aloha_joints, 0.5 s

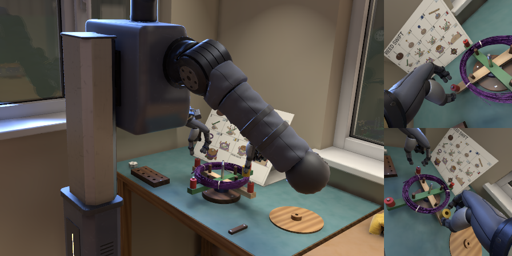R joints 24 49 -50 126 44 -60 28, 391 -97 153, -14 16 -98, 80 60 -1, 10, tips 16 29 124, 15 64 125, 7 45 63, -10 42 56, -22 42 51. L joints 11 40 -43 131 9 -85 52, 404 161 133, -3 2 -100, -100 5 3, 36, tips 14 -21 125, 23 -73 126, 7 -72 126, -10 -40 66, -21 -39 60. Torso joints 777. Base. Camera -588 -953 658, 63 73 -28, 76 -64 4
[0.187, 0.697, -0.744, 2.280, 0.158, -1.481, 0.900, 0.38, 0.014, -0.021, 0.125, 0.023, -0.073, 0.126, 0.007, -0.072, 0.126, -0.010, -0.040, 0.066, -0.021, -0.039, 0.060, 0.411, 0.847, -0.878, 2.204, 0.771, -1.049, 0.482, 0.11, 0.016, 0.029, 0.124, 0.015, 0.064, 0.125, 0.007, 0.045, 0.063, -0.010, 0.042, 0.056, -0.022, 0.042, 0.051, 0.777, 0.000, 0.000, 0.000]

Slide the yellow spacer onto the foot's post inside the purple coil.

[-0.152, 0.963, -0.527, 2.377, 0.075, -1.408, 1.252, 0.38, 0.015, -0.020, 0.125, 0.023, -0.072, 0.126, 0.007, -0.072, 0.126, -0.010, -0.040, 0.066, -0.022, -0.039, 0.059, 0.630, 0.566, -0.981, 2.050, 0.877, -1.191, 0.339, 0.00, 0.017, 0.039, 0.121, 0.017, 0.055, 0.122, 0.007, 0.045, 0.063, -0.010, 0.042, 0.057, -0.022, 0.041, 0.051, 0.778, 0.000, 0.000, 0.000]
